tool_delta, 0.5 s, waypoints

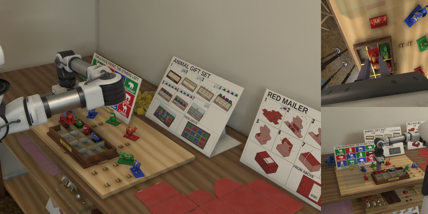R -324 796 1519, 0 100 0, 78 0 62, 25. Base. Camera 913, 2 44 90, 100 -5 0

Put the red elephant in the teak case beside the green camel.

R500499520500500500477
